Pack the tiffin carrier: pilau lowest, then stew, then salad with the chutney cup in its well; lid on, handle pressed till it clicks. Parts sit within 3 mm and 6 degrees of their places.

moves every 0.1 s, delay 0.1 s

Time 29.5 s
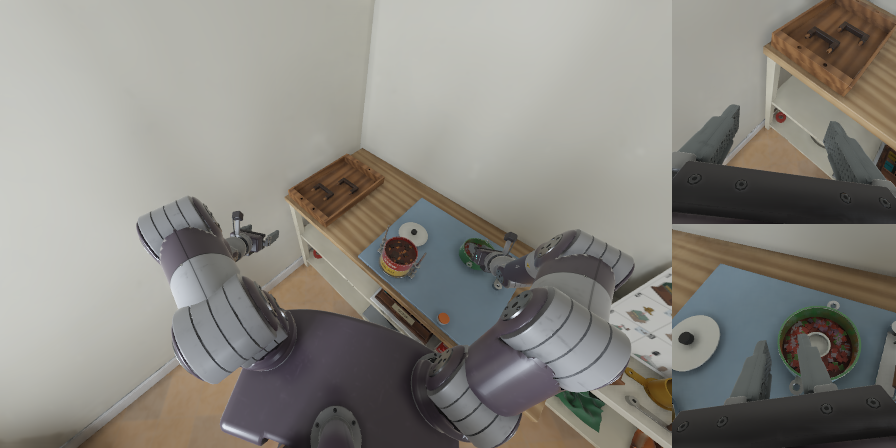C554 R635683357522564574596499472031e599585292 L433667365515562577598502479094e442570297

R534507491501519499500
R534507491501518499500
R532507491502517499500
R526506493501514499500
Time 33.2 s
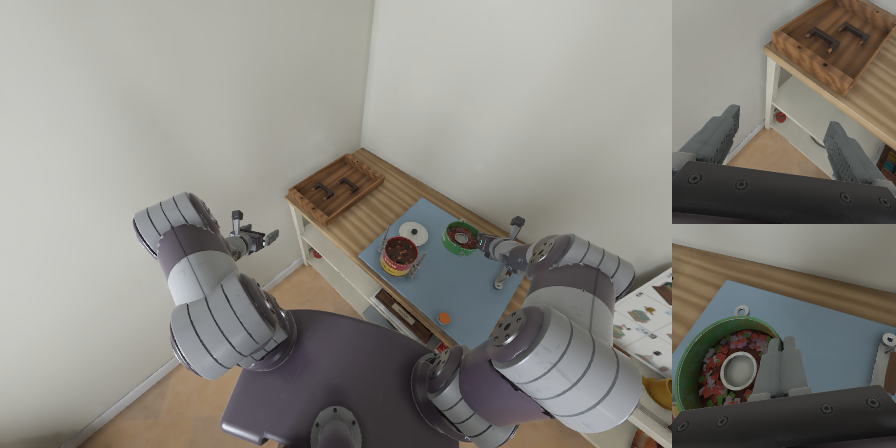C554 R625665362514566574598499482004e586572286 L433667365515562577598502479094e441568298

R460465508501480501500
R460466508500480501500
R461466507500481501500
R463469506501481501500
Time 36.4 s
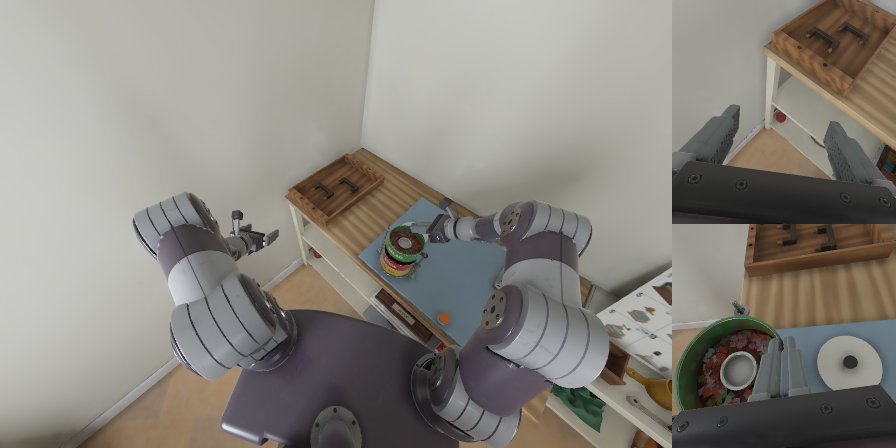C554 R568668368442565549564501576004e582576302 L433667365515562577598502479094e442568298

R500513498
R500506499
hold
hold
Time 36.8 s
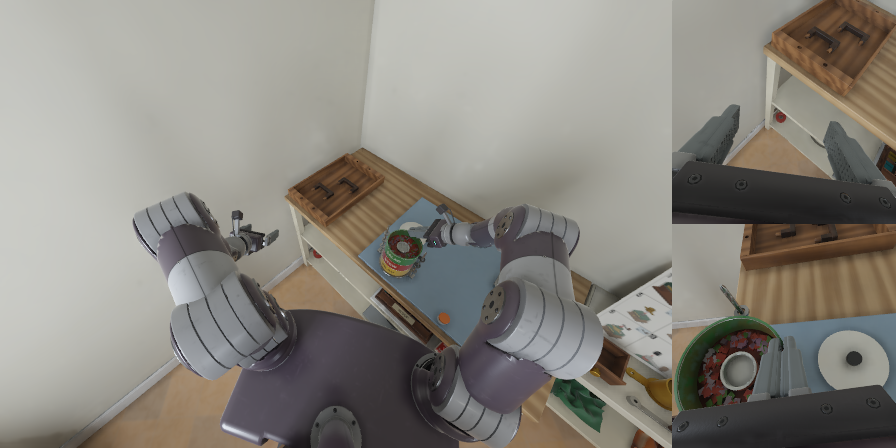C554 R568672368442565549565501576004e582579303 L433667365515562577598502479094e442568298

hold
R500499498
R500501499500500500520
hold
hold
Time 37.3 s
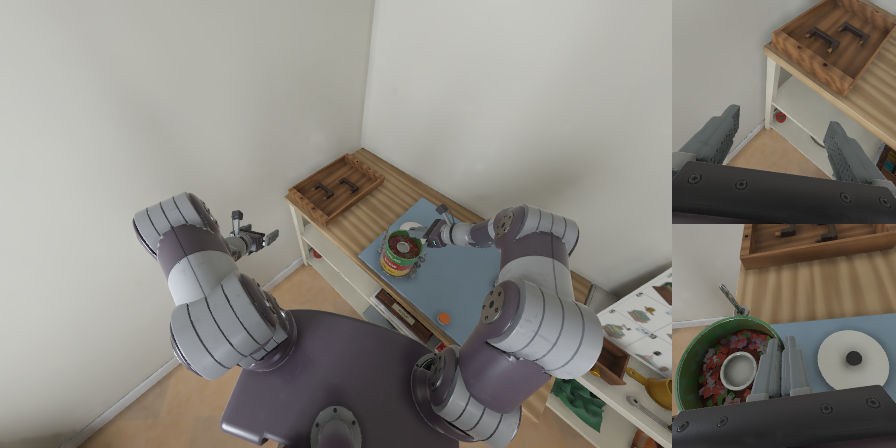C554 R568672368442565549565500576024e582579303 L433667365515562577598502479094e442568298

hold
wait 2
R502486497e500500499 L513493498500503500468e503493501
R506474496500501500500 L528487496500507500500
R515473497501506500500 L540481495500510500500
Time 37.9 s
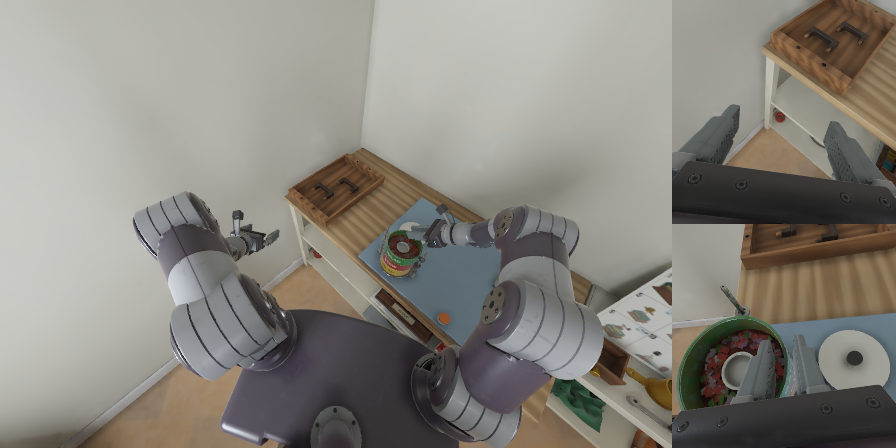C554 R569669368442565549565501576024e582577300 L437666365518562576597502476073e444566297

R523479498502511501500 L548478494500513499500
R531485500502515502500 L552476493501514499500
R536489502502518502500 L554477493501514499500
R537495502503519501500 L554479492500514499500
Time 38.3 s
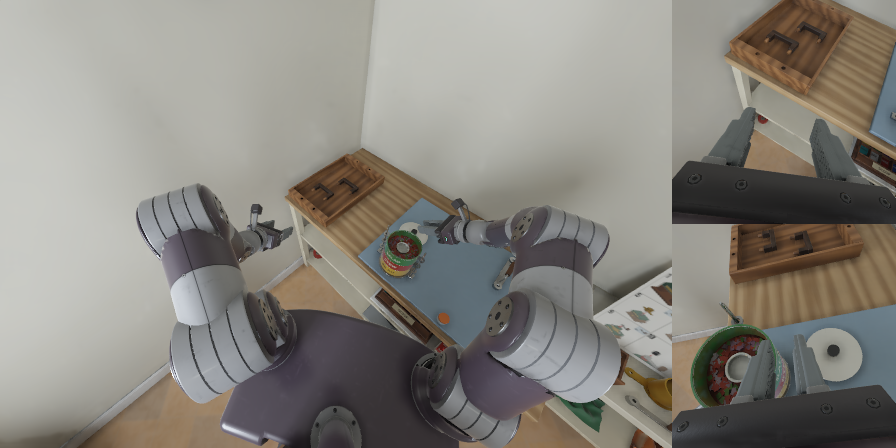C554 R580661368450563560577500563024e584572295 L457657363531562572591502459062e452557295

R537500502503519501500 L553481489500513498500
R536506501502518501500 L553484486500513498500
R536508500502518501500 L554487484500514499500
R529509500502515501500 L555490482500516499500
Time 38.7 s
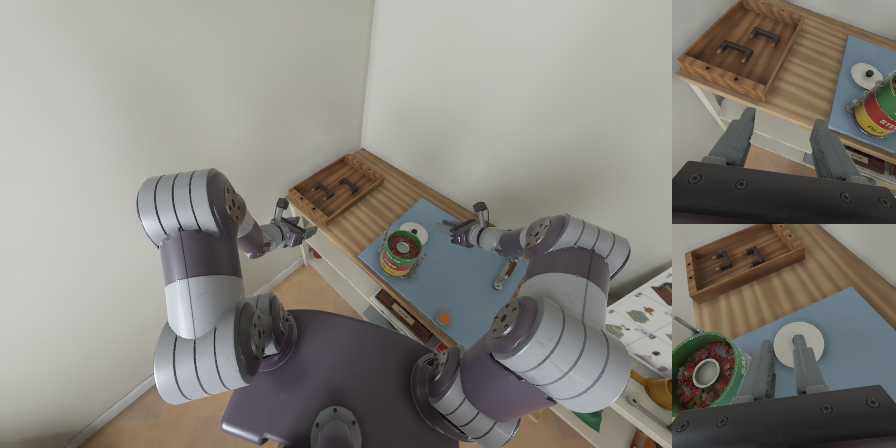C554 R596662369468560573592501540024e588575292 L480650359544562565582501443062e459550293

R520507500502511500500 L555493480501516498500
R510503500 L554496478500516498500
R503500499 L553498477500515498500
R500499499500501500500 L552499476500514499500
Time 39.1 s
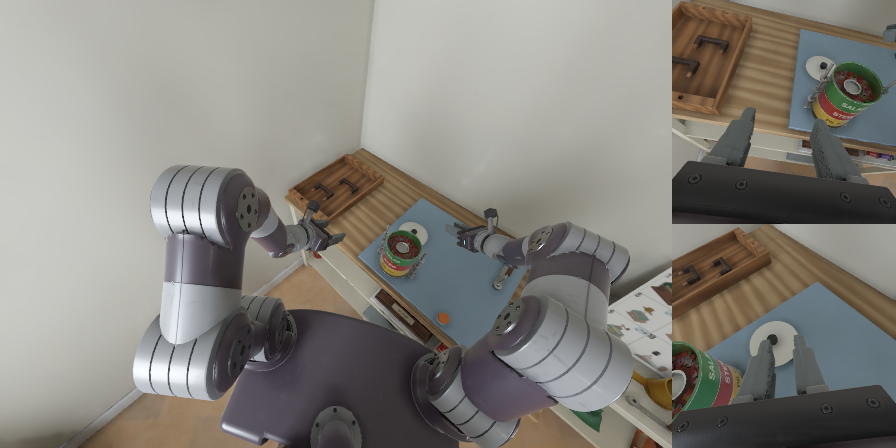C554 R604665369477558578596501528024e589577292 L503647351558561554568500426062e466549292

R499499499 L552499475500514499500
L552499475500515499500
L552499476500515498500
L552500476500514498500
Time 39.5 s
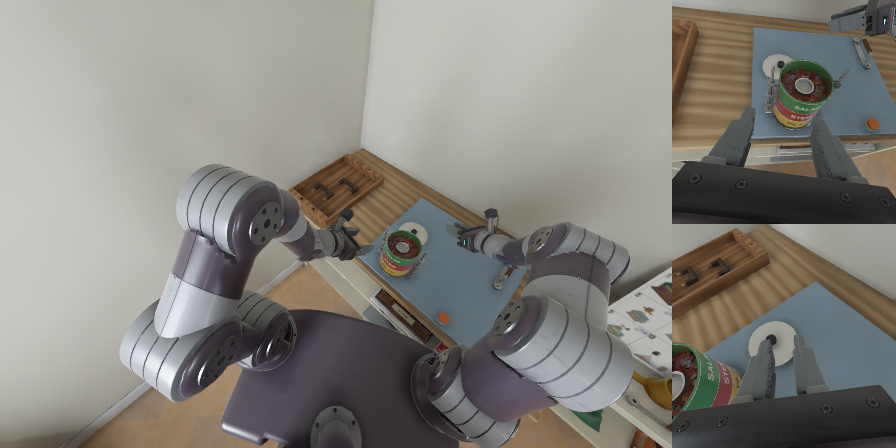C554 R604665369478558578596501527024e589577292 L526647342568561541551500414062e473550292

L551502475500514499500
L550506473500516499500
L548511472500516498500
L545518472500515498500
